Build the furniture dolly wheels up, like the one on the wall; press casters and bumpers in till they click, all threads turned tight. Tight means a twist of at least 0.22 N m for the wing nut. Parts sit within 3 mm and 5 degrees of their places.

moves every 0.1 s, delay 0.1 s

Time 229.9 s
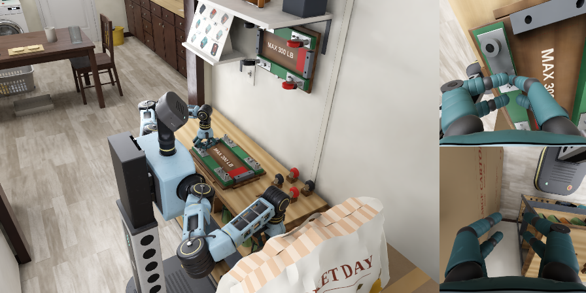C534 R544742448500600500437500578033t519475631i519525631m481525631r481475631e482704406 L481764628499600500597501525000t501500632i519487606m481487605r481513606e407715643

hold
L498497500
L498493503500500499500
L498487503
L498484502t499499499
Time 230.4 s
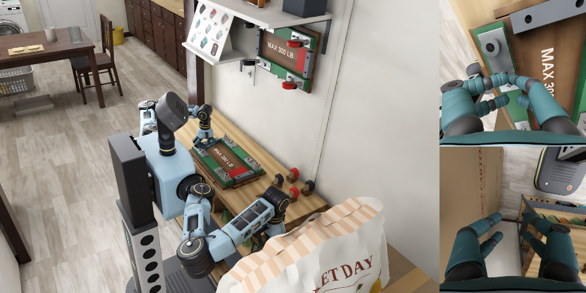C534 R544742448500600500437500578033t519475631i519525631m481525631r481475631e482704406 L481764628500600500597500525000t501502633i519487606m481487605r481513606e406715643

L498487501t500498499
hold
Lt500499500
hold
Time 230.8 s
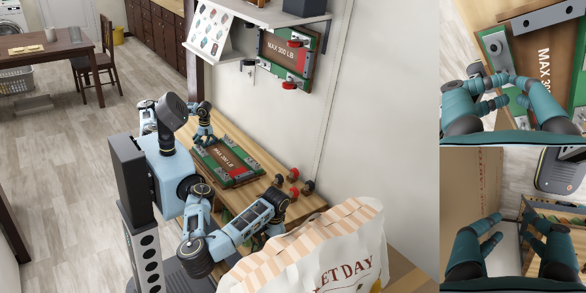C534 R544742448500600500437500578033t519475631i519525631m481525631r481475631e482704405 L481759629501600500597500525000t501500632i519487606m481487605r481513606e406714642

hold
Lt501503501i500498503m500498503r500502503
Lt505519505i500488515m500488515r500512515
Lt509540505i500468525m500468525r500532525
Lt513551501i500457522m500456522r500544522
